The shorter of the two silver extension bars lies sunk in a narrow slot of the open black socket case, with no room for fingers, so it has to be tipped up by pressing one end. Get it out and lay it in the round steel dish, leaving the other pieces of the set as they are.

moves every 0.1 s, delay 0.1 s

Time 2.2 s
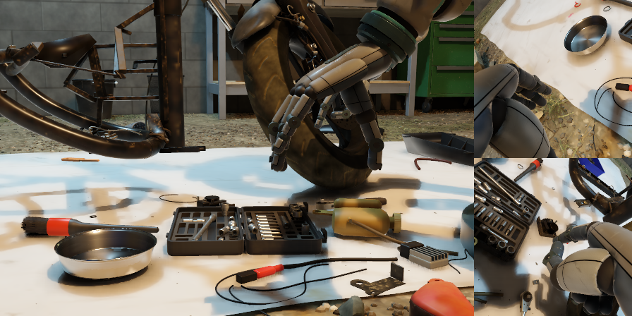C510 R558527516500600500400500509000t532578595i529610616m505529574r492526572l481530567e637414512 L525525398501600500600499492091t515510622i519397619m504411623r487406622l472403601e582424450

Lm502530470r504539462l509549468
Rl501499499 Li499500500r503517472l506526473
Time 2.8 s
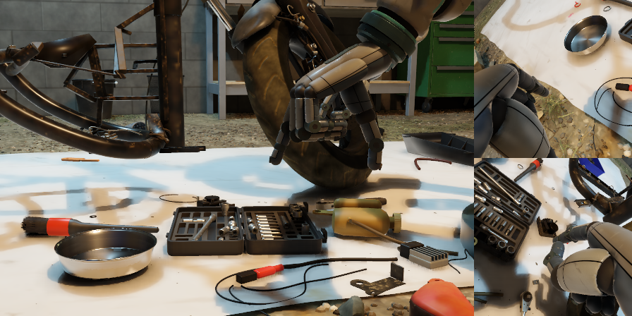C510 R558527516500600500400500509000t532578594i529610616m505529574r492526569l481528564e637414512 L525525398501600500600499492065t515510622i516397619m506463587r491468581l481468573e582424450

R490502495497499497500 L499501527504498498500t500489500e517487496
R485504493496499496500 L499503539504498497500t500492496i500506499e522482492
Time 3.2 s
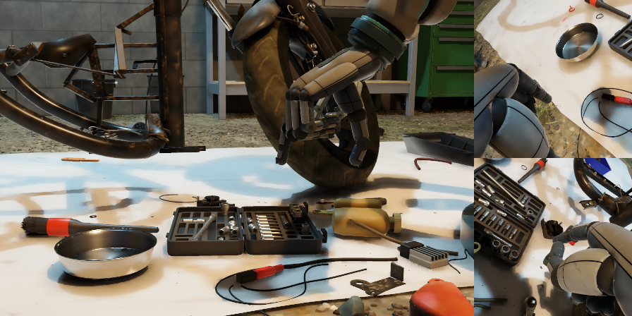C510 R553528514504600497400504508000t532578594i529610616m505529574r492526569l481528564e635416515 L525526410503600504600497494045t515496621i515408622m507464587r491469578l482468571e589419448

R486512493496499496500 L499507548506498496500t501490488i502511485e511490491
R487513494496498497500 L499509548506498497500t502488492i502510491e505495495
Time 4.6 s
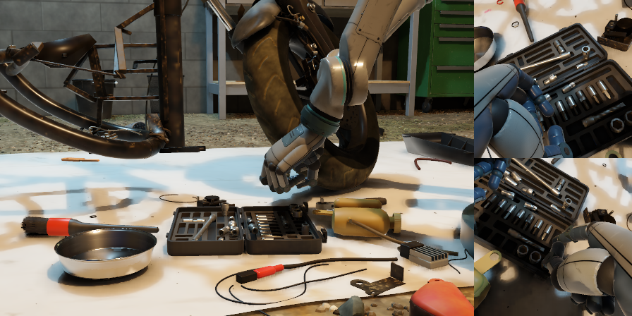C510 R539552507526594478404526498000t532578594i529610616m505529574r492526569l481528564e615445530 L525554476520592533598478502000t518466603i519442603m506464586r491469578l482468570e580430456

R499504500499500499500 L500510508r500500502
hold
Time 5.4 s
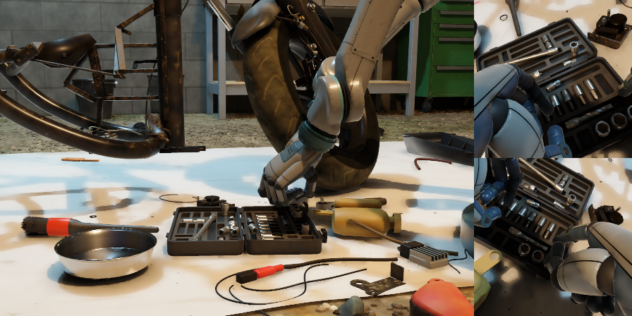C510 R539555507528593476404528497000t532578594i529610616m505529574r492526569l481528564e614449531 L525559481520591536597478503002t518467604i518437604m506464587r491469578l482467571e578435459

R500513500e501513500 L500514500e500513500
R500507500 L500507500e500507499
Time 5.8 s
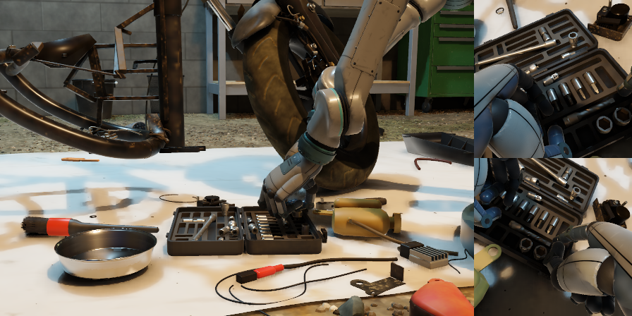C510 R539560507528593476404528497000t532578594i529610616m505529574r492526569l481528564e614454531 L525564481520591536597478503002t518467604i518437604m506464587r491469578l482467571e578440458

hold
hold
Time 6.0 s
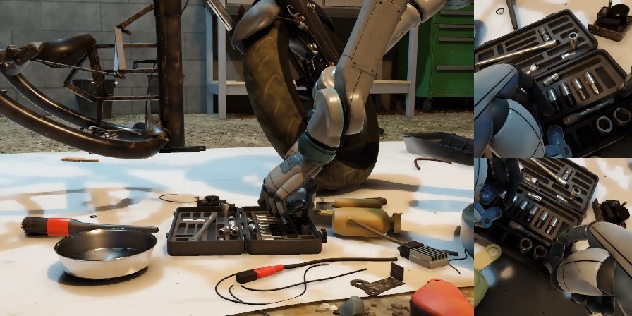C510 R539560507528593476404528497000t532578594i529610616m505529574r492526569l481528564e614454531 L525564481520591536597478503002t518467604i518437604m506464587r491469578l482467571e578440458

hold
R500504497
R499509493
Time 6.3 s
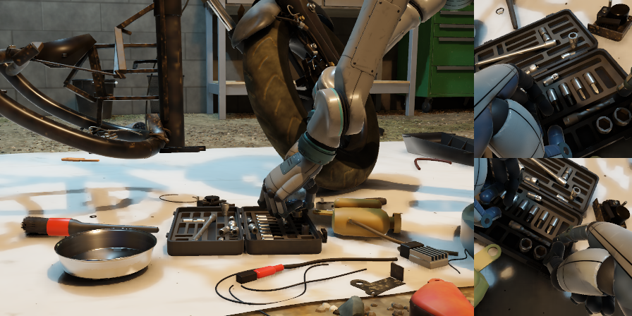C510 R539560507528593476404528497000t532578594i529610616m505529574r492526569l481528564e614454531 L525564481520591536597478503002t518467604i518437604m506464587r491469578l482467571e578440458

R499512494
R499511498500500501500
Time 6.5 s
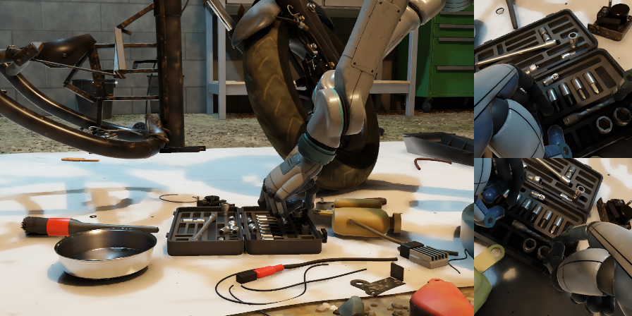C510 R539563505528593476404528497000t532578594i529610616m505529574r492526569l481528564e613455530 L525564481520591536597478503002t518467604i518437604m506464587r491469578l482467571e578440458

R500508500
R500505500
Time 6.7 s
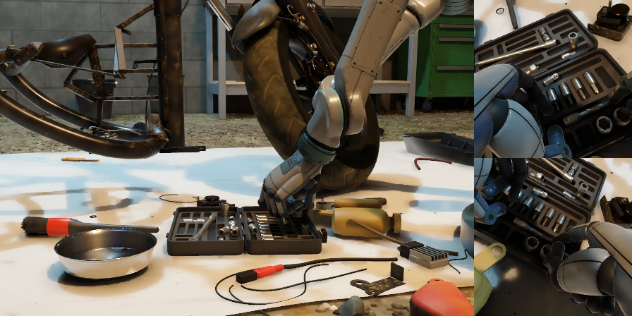C510 R539565505527593476404527497000t532578594i529610616m505529574r492526569l481528564e613456530 L525564481520591536597478503002t518467604i518437604m506464587r491469578l482467571e578440458

R500505500
R500505500
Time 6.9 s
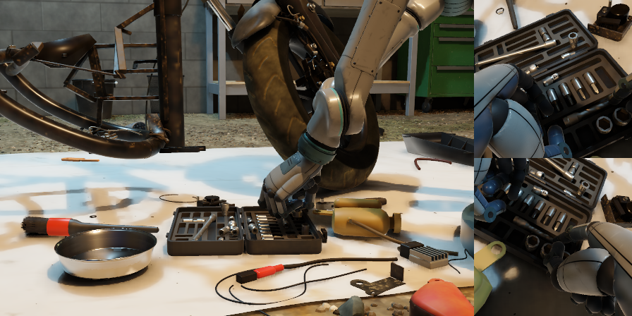C510 R539566505527593476404527497000t532578594i529610616m505529574r492526569l481528564e612457530 L525564481520591536597478503002t518467604i518437604m506464587r491469578l482467571e578440458

R501505500
R501505500
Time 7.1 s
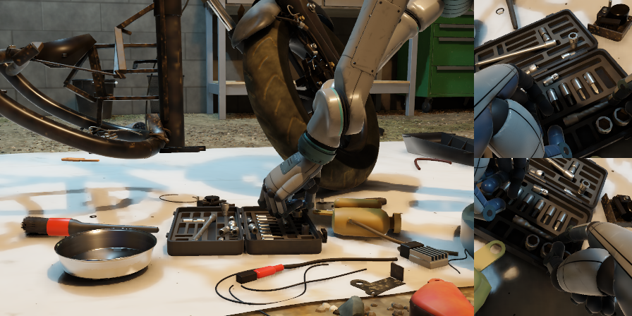C510 R538567505527593476404527497000t532578594i529610616m505529574r492526569l481528564e612458530 L525564481520591536597478503002t518467604i518437604m506464587r491469578l482467571e578440458

R502505500i500501499
Ri499501499
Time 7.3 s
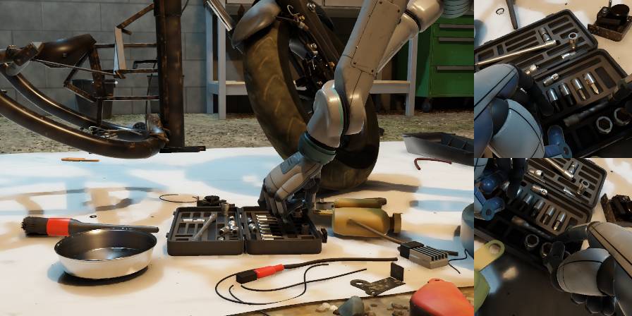C510 R538567505526594476403526497000t532578594i530610616m505529574r492526569l481528564e612458530 L525564481520591536597478503002t518467604i518437604m506464587r491469578l482467571e578440458

R503504499
Ri498500500
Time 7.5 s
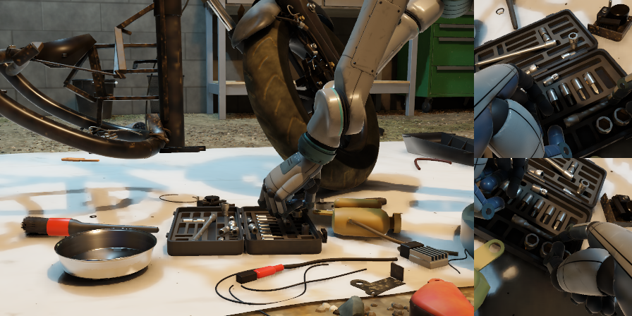C510 R538567505525594476403526497000t532578594i530610615m505529574r492526569l481528564e612458530 L525564481520591536597478503002t518467604i518437604m506464587r491469578l482467571e578440459

R502504499
R502505499
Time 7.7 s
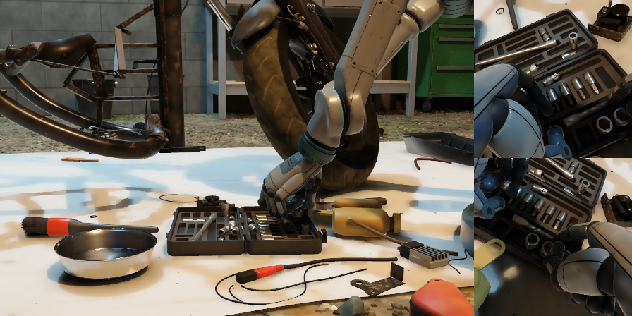C510 R539567505525594476403525497000t532578594i530611615m505529574r492526569l481528564e612458531 L525564481520591536597478503002t518467604i518437604m506464587r491469578l482467571e578440459

Ri498499501
hold
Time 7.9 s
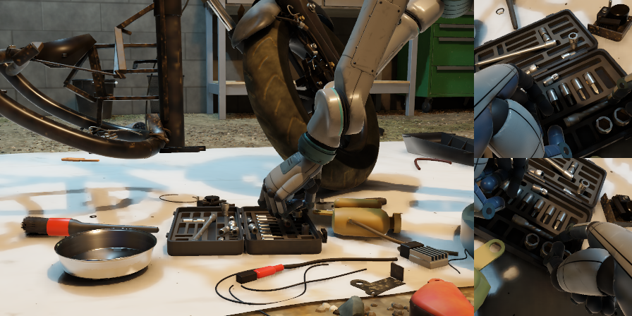C510 R538567505525594476403525497000t532578594i530611615m505529574r492526569l481528564e612458531 L525564481520591536597478503002t518467604i518437604m506464587r491469578l482467571e578440458

hold
L500501502
Ri498499501 L499503507500500499500
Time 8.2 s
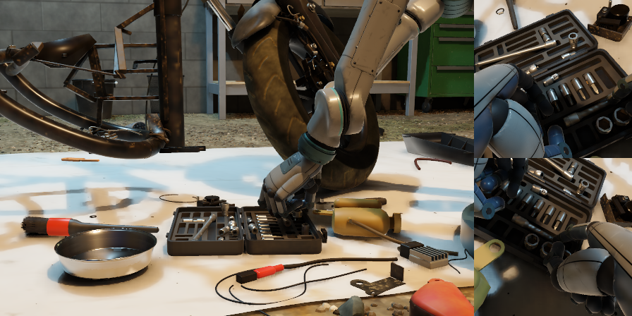C510 R538567505525594475403525498000t532578594i530611615m505529574r492526569l481528564e612458531 L525564481520591536597478503002t518467604i518437604m506464587r491469578l482467571e578440458

L498504512
L498505516
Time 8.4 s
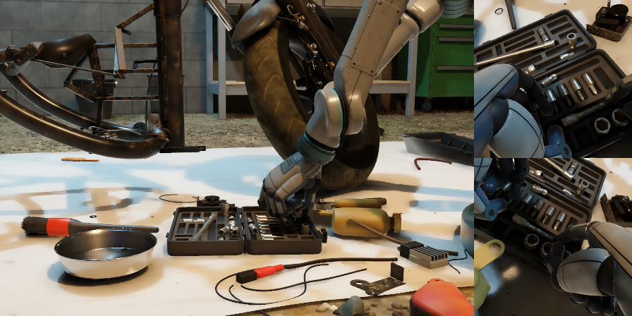C510 R538567505525594475403525497000t532578594i529611615m505529574r492526569l481528564e612458531 L524565482520591536597477503002t518467604i518437604m506464587r491469578l482467571e578441458

Ri497499501 L498507516500499500500
Ri497500500 L498509516
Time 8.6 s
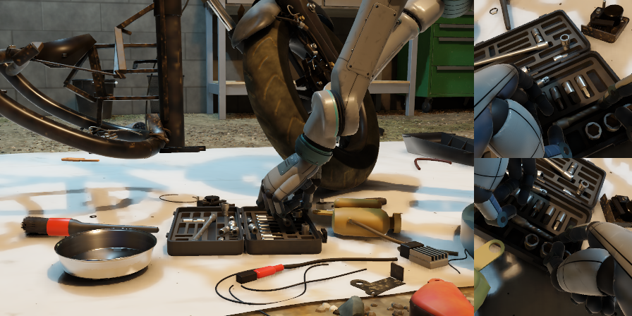C510 R538567505525594475403525497000t532578594i529611616m505529574r492526569l481528564e612458531 L524566485521591536597477503002t518467604i518437604m506464587r491469578l482467571e577442459

L498510514
Ri498500500 L499510508
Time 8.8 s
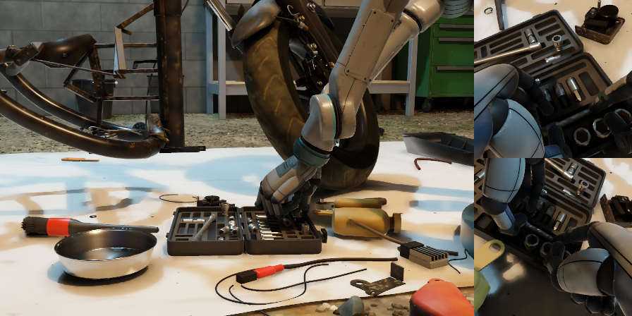C510 R538567505525594475403525497000t532578594i529611616m505529574r492526569l481528564e612458531 L523567489520591536597477504002t518467604i518437604m506464587r491469578l482467571e577444461

Ri498500500 L500509504
L500505501
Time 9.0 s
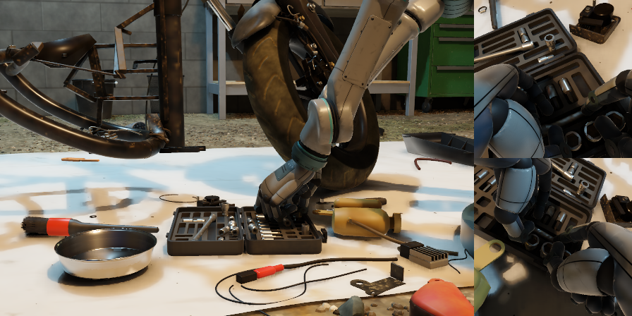C510 R538567505525594475403525497000t532578594i529611615m505529574r492526569l481528564e612458531 L523570491520591536597477504002t518467604i518437604m506464587r491469578l482467571e577446462

L500503500
hold
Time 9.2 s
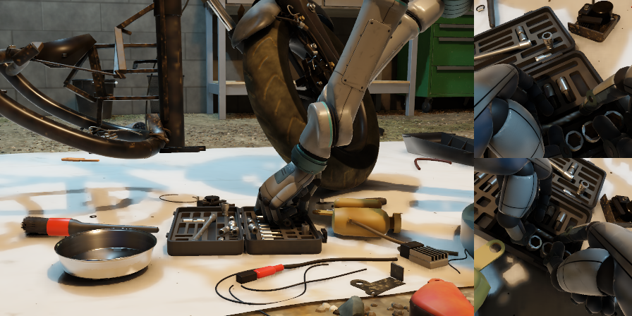C510 R538567505525594475403525497000t532578594i529611615m505529574r492526569l481528564e612458531 L523570491520591536597477503002t518467604i519438604m506464587r491469578l482467571e577447463

Ri498499500
L501501500i499498502
Ri498498500
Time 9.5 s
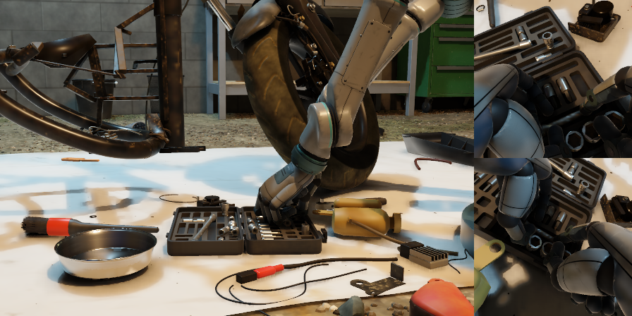C510 R538567505525594475403525497000t532578594i529611615m505529574r492526569l481528564e612458531 L523571491520591536597477504001t518467604i519438603m506464587r491469578l482467571e577447463

Ri498498501 Li499498502
Ri498497501 Li499498502
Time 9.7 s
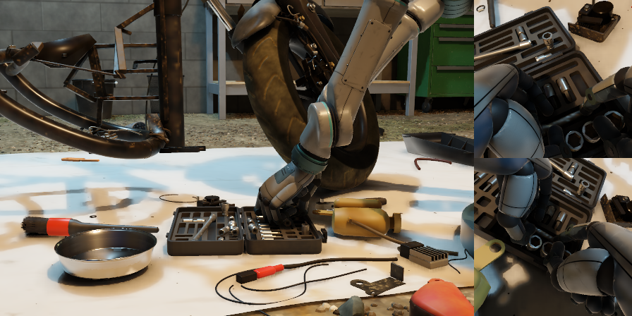C510 R538567505525594475403525497000t532578594i529611615m505529574r492526569l481528564e612458531 L523570491520591536597477504002t518467604i518438604m506464587r491469578l482467571e577447463

hold
Li499497502
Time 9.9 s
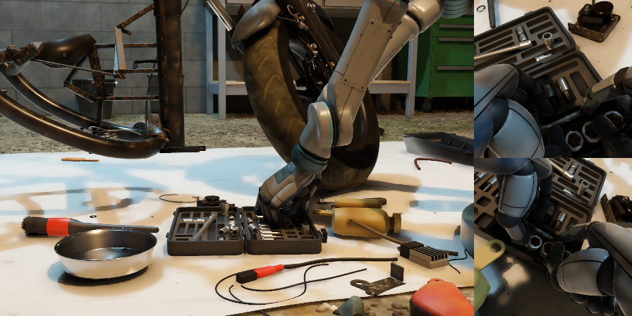C510 R538567505525594475403525497000t532578594i529611615m505529574r492526569l481528564e612458531 L523570491520591536597477504002t518467604i518438604m506464587r491469578l482467571e577447463

Ri498499501 L501503500
R503506500
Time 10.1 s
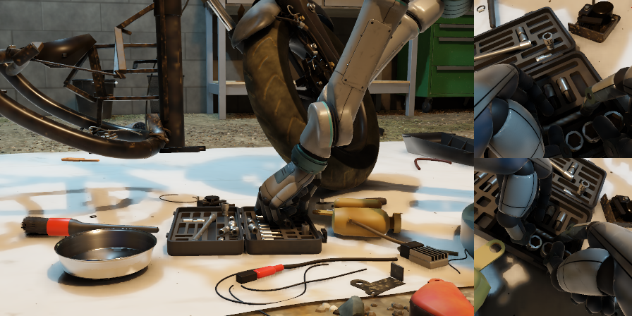C510 R538567505525594475403525497000t532578594i529610615m505529574r492526569l481528564e612458531 L523570491520591536597477504002t518467604i518438604m506464587r491469578l482467571e577447463

hold
Ri498497502 Lt500495500i500503500
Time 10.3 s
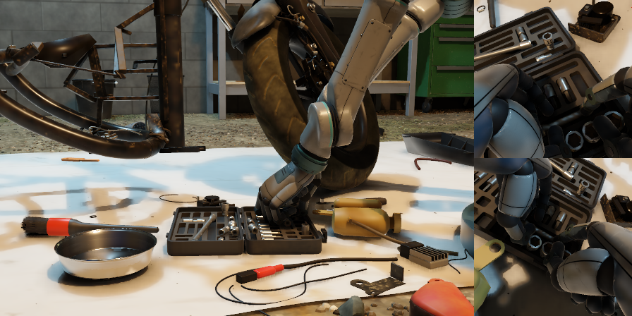C510 R538567505525594475403525497000t532578594i529611615m505529574r492526569l481528564e612458531 L523570491520591536597477504002t518467604i518438604m506464587r491469578l482467571e577447463

L501504500i501504500
L501505500
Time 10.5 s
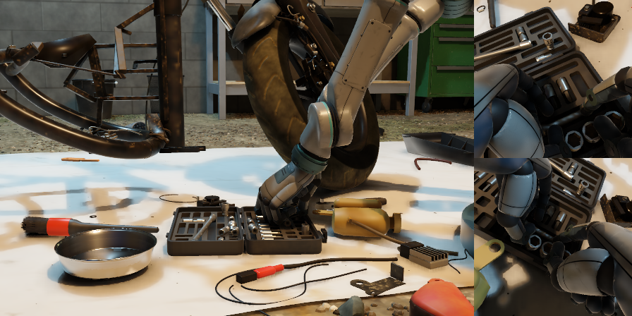C510 R538567505524594475403524497000t532578594i529611616m505529574r492526569l481528564e612458531 L523571491520591536597477504000t518465604i519439604m506464587r491469578l482467571e577447463

R503506499i498498501 Lt500497500i501504500
Ri498497501 Li500504499
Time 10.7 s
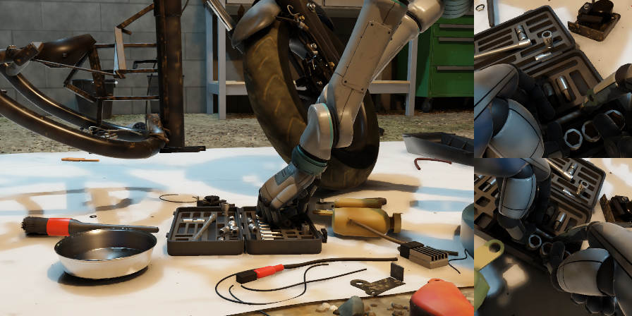C510 R538567505524594475403524497000t532578594i529610616m505529574r492526569l481528564e612458531 L523571491520591536597477504000t518463604i520443603m506464587r491469578l482467571e577448464

R503505499 Lt500498500i500504499
Ri498498501 L500502500i499500500
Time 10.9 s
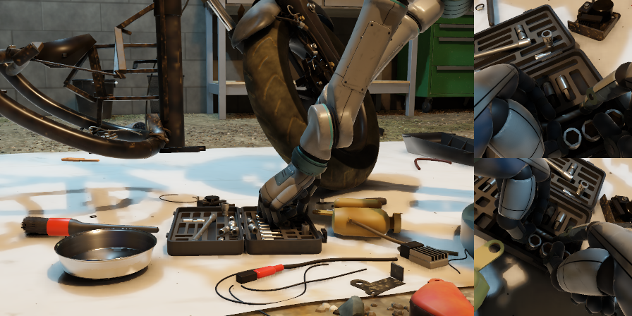C510 R538567505524594475403524497000t532578594i529610616m505529574r492526569l481528564e612458531 L523571491520591536597477504000t517462604i519445603m506464587r491469578l482467571e577448464

Lt500500498i500502499m500500499r500500498l501500499
R503506499i498498500 Lt500499498m500502496r500501496l501501497
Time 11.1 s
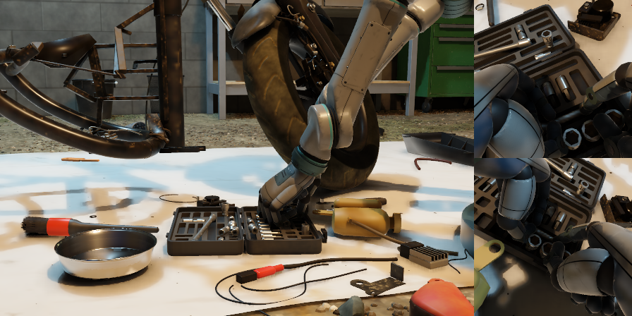C510 R538567505525594475403525497000t532578594i529610616m505529574r492526569l481528564e612458531 L523571491520591536597477504000t517462604i519445603m506464587r491469578l482467571e577448464

R503505499i498499500 Lt500498498i500503499l501501496
R503498499 Lm500502496r500501496l501501496
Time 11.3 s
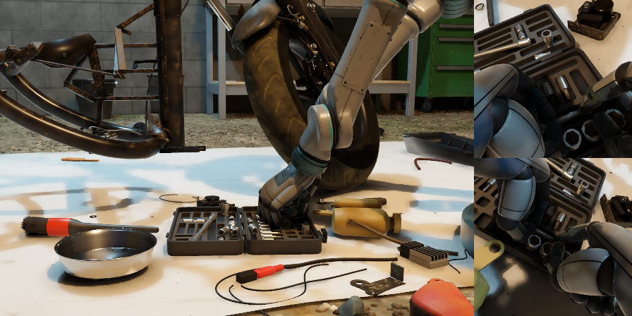C510 R538567505524594475403525497000t532578594i529610616m505529574r492526569l481528564e612458531 L523571491520591536597477504000t518462604i520446602m507465584r491469576l482468569e577448464

R503489499i497498501 L500500500m500501496r500501496l501501497
R504476499 L500497500r500501496l501500498
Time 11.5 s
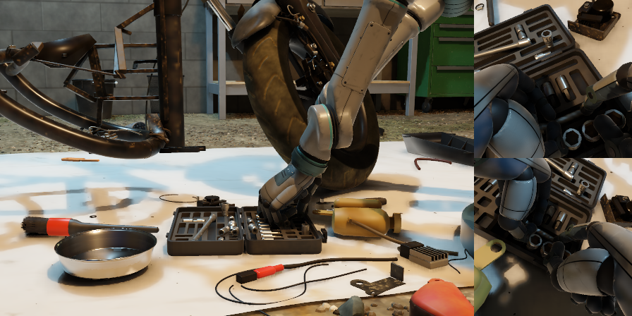C510 R539566505526594476403526497000t532578594i528610616m505529574r492526569l481528564e613458531 L523571491520591536597477504000t517462604i520446603m507466582r492470574l482469566e577448464

R506466500i501500500 L500494500m500500497r500501496l501500498
R514466502i502501500 L500490500
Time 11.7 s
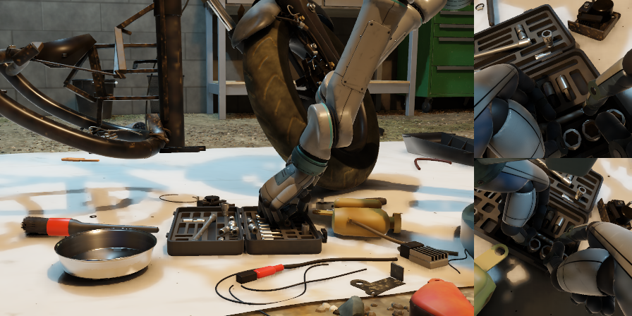C510 R540560505526593476404527497000t532578594i526609616m505529574r492526569l481528564e614454530 L523571491520591536597477504000t517462604i519446603m507466580r492470572l482469565e577448463

R523470503 L500488500
R530478503i501501500 L500485499
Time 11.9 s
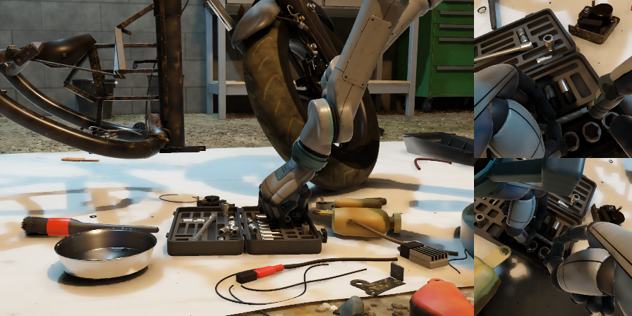C510 R544553505526593476404527498000t532578594i528610616m505529574r492526569l481528564e617447530 L523568491520591536597477504000t517462604i519446603m507466579r492471571l483469563e577446462

R534485504 L500482498
R534492504 L500482495
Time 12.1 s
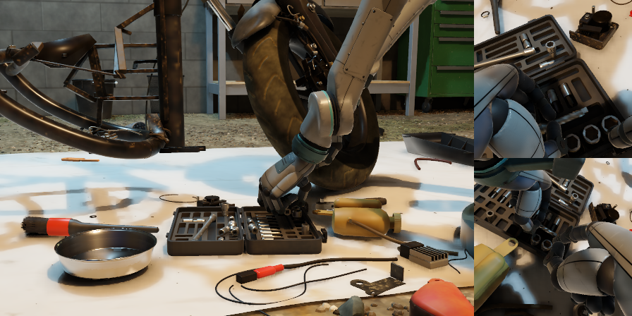C510 R551548506526593476404527498000t532578594i529610616m505529574r492526569l481528564e622440532 L523565491520591536597477504000t517462604i519446603m507466579r492471571l483469563e578443461

R530496504 L500482493
R522499502 L500485492
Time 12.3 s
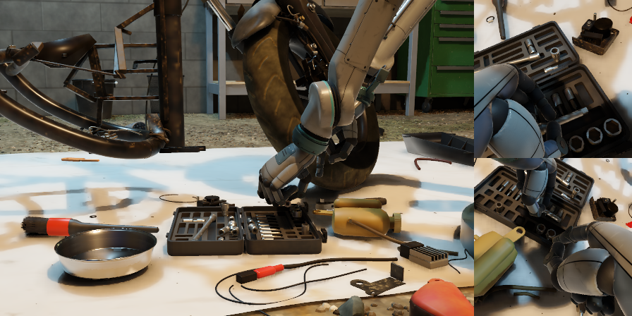C510 R558547507526593476404527498000t532578594i529610616m505529574r492526569l481528564e627435533 L523561489520591536597477504000t517462604i519446603m507466579r492471571l483469563e578439458

R515499501 L500489493
R508500501 L500494496
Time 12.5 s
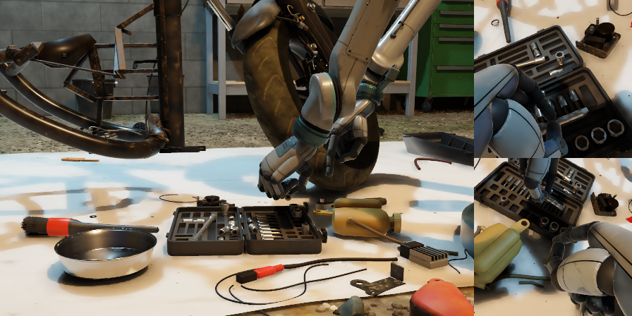C510 R562547507527593476404527498000t532578594i529610616m505529574r492526569l481528564e630433534 L523558488520591536597477504000t517462604i519446603m507466579r492471571l483469563e578436455

hold
hold
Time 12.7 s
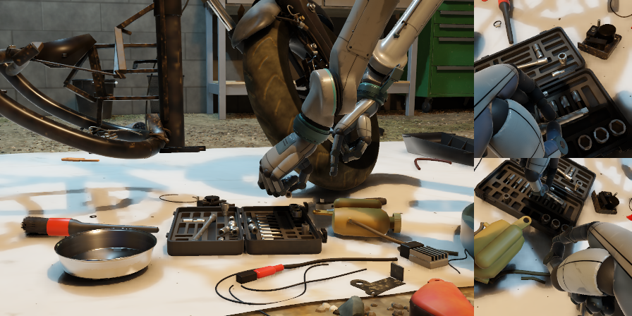C510 R564547507527593476404527497000t532578594i529610616m505529574r492526569l481528564e631432534 L523557487520591536597477503000t517462604i519446603m507466579r492471571l483469563e578435453

hold
L493498496
L485495490499500501500
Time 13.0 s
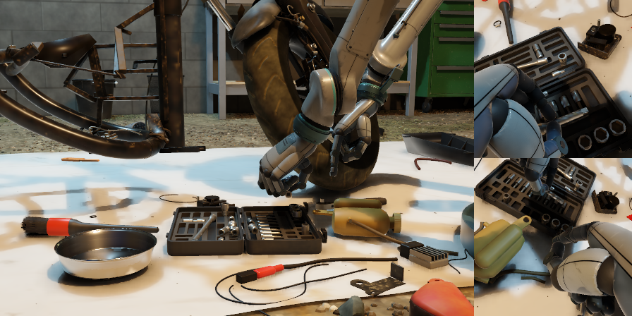C510 R564547507527593476404527497000t532578594i529610616m505529574r492526569l481528564e631432535 L523557487520591536597477503000t517462604i519446603m507466579r492471571l483469563e578435453

L476493484498500503500
L468491479498500504500
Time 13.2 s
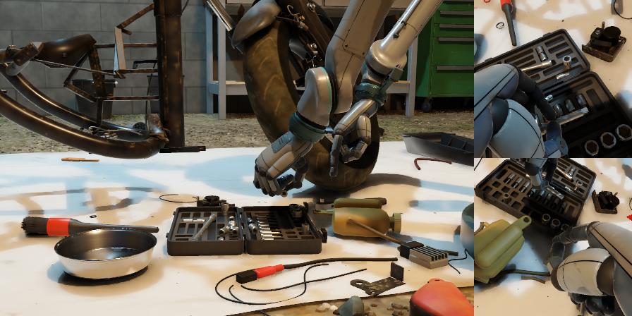C510 R564547507527593476404527497000t532578594i529610616m505529574r492526569l481528564e631432534 L520556485520591535597477504000t517462604i519446603m507466579r492471571l483469563e576434450

L464492475498500504500
L461493473498499504500
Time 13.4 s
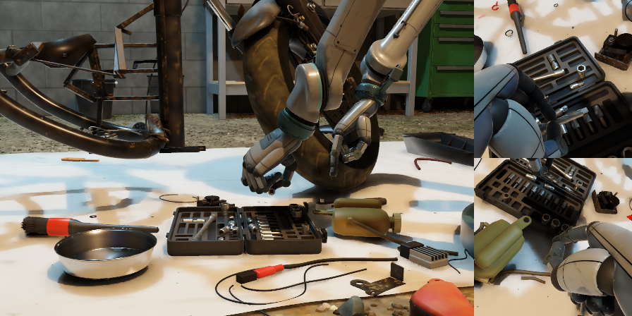C510 R564547507527593476404527497000t532578594i529610616m505529574r492526569l481528564e631432535 L513554481517592534598480504000t517462604i519446603m507466579r492471571l483469563e573434446

L460495473498499504500
L460496474498500504500
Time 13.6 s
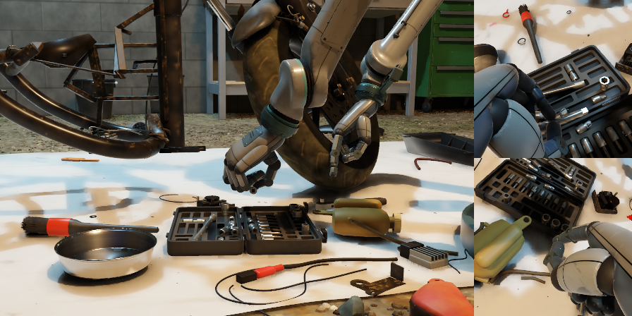C510 R564547507527593476404527497000t532578594i529610616m505529574r492526569l481528564e631432535 L505553475514593533598483504000t517462604i519446603m507466579r492471571l483469563e569435440

L460497474497500504500
L460497473497500505500
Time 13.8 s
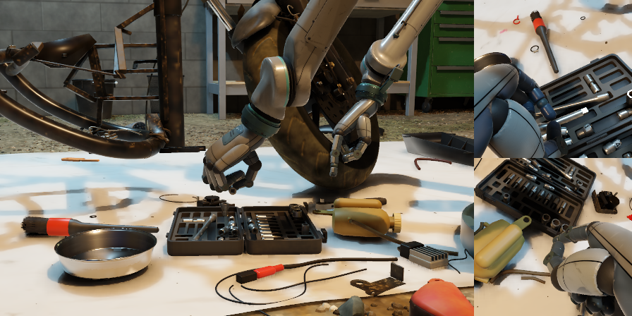C510 R564547507527593476404527497000t532578594i529610616m505529574r492526569l481528564e631432534 L496552469512594531599486505000t517462604i519446603m507466579r492471571l483469563e564437433

L461498474498500505500
L460500474498499505500
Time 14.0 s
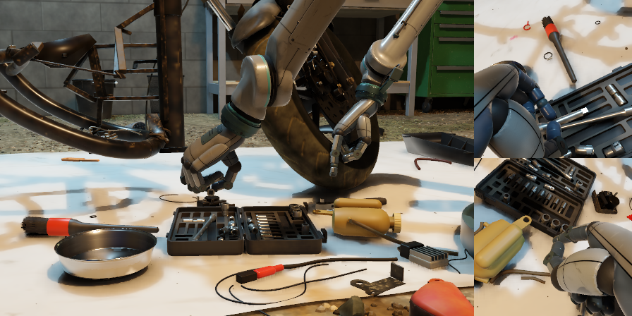C510 R564547507527593476404527497000t532578594i529610616m505529574r492526569l481528564e631432534 L487551463509595529599489505000t517462604i519446603m507466579r492471571l483469563e560440426

L460500474498499505500e485524469
L461501475498500504500e486527467
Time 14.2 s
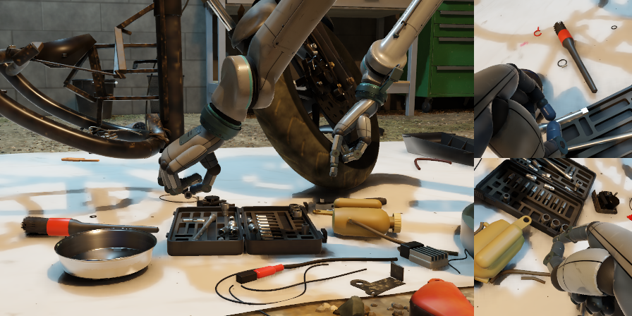C510 R564547507527593476404527497000t532578594i529610616m505529574r492526569l481528564e631432534 L478551458505596528600493506000t517462604i519446603m507466579r492471571l483469563e557444420

L460503473498500504500e487532472
R500500500 L461505475498500504500e489535478
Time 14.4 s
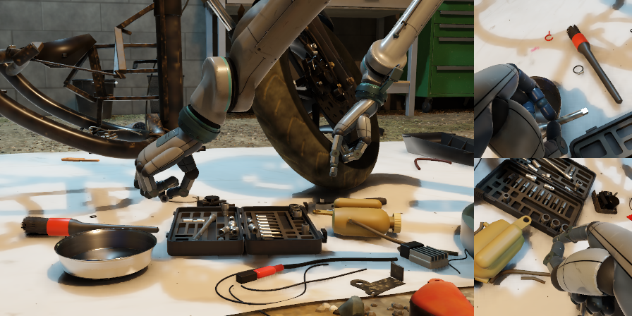C510 R564547507527593476404527497000t532578594i529610616m505529574r492526569l481528564e631432534 L469551452503596526600496506000t517462604i519446603m507466579r492471571l483469563e554451412

L465508477499499503500e490538482
L469509480
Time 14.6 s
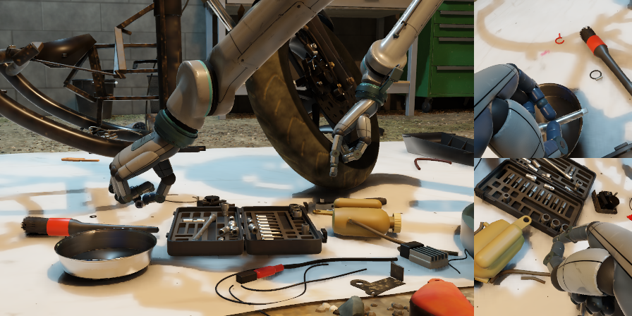C510 R564547507527593476404527497000t532578594i529610616m505529574r492526569l481528564e631432534 L461553446501597525600498505000t517462604i519446603m507466579r492471571l483469563e551458407

L478509485
L486508491t500499499i501503497
